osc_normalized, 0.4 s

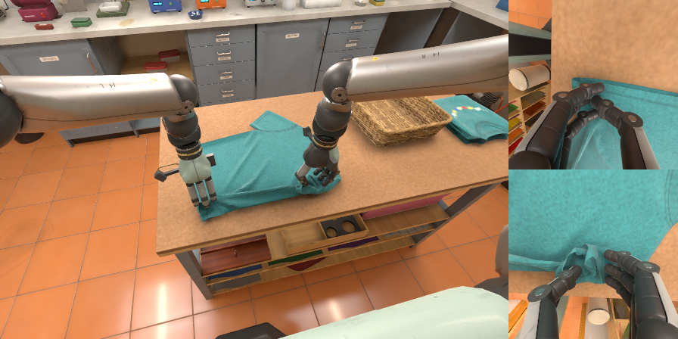R 504 -287 42, 0 -1 -100, 16 -99 1, 34, tips 0 -26 145, 23 25 147, 0 25 147, -23 25 147. L 511 32 33, -31 -5 -95, 94 14 -31, 0, tips 0 6 144, 23 6 143, 0 -11 149, -23 4 143. Base. Camera 131 -19 588, 63 -15 -76, -23 -97 0

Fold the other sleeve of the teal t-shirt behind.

[0.000, -0.003, -0.034, 0.000, 0.000, 0.000, 0.47, 0.000, 0.007, 0.000, 0.000, 0.000, 0.000, 0.000, 0.000, 0.000, 0.000, 0.000, 0.000, 0.000, 0.000, 0.000, 0.000, 0.000, 0.000, 1.00, 0.000, 0.000, 0.000, 0.000, 0.000, 0.000, 0.000, 0.000, 0.000, 0.000, 0.000, 0.000, 0.000, 0.000, 0.000]
